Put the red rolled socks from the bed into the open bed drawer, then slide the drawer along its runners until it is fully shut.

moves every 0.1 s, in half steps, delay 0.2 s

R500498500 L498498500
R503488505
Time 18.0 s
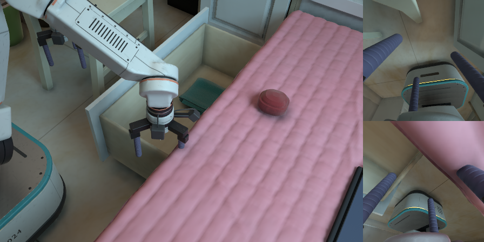C550 R490697389500600500582500442116e409582409 L408702486500600500582500442116e316614509

R509472514
R519456527 L500498500
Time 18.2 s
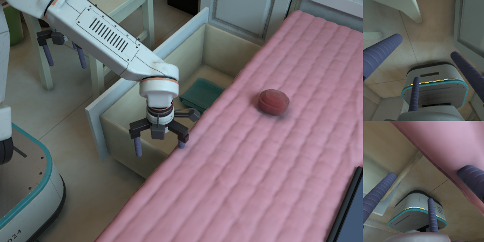C550 R491697389500600500582500442116e409582409 L408702486500600500582500442116e316614509

R527442537
R534432540e499502504
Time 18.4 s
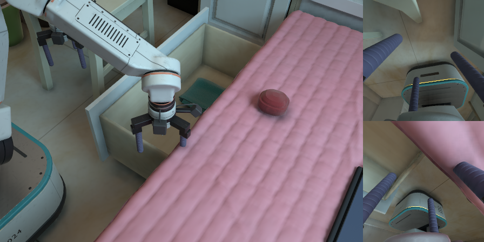C550 R493692392500600500582500442116e408582409 L408702486500600500582500442116e316614509

R538428539e505504503
R543430538e515502497
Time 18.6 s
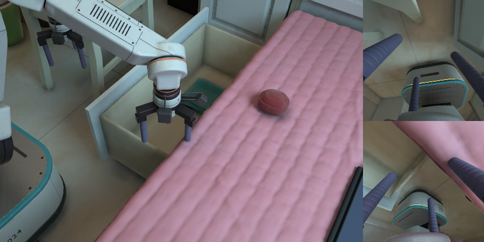C550 R497684397500600500582500442116e407582409 L408702486500600500582500442116e316614509

R546430533e525500491
R547434529e531502490
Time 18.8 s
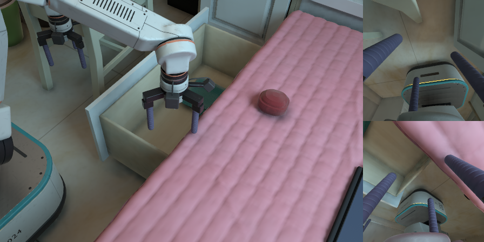C550 R502676401500600500582500442116e409582409 L408702486500600500582500442116e316614509

R548440525e533504489
R539452517e531504490
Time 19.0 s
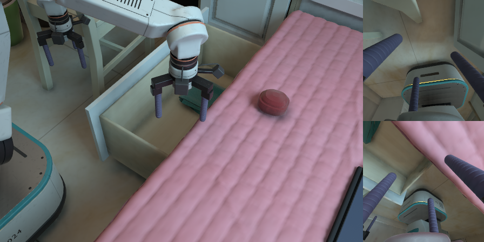C550 R507669405500600500582500442116e412582408 L408702486500600500582500442116e316614509

R526466510
R515480505
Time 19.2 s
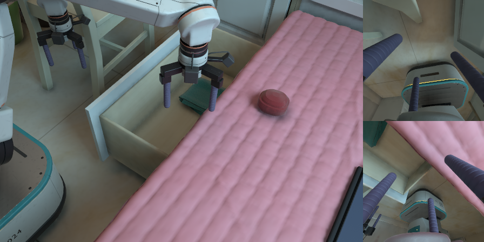C550 R511665407500600500582500442116e414582407 L408702486500600500582500442116e316614509

R507490504
hold
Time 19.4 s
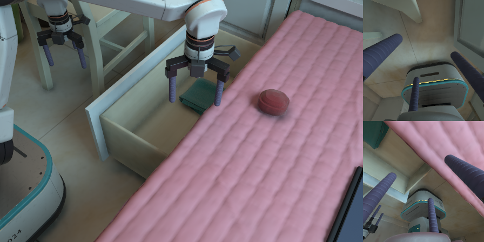C550 R514661408500600500582500442116e417582406 L408702486500600500582500442116e316614509

R500496500500500498500
hold
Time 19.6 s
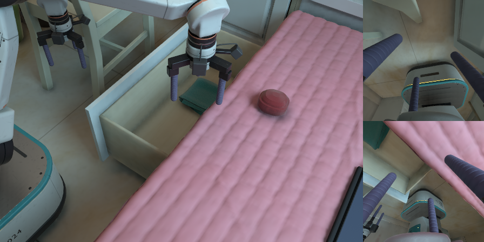C550 R514661408500600500582500442116e417582405 L408702486500600500582500442116e316614509

R498498500
hold
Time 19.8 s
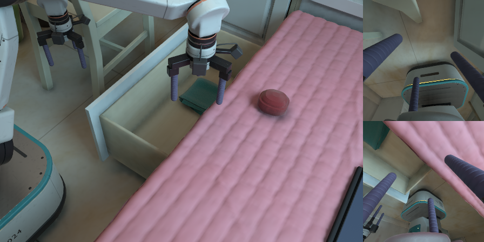C550 R514661408500600500582500442116e417582405 L408702486500600500582500442116e316614509

R512498501500500498500
R534496502501500496500
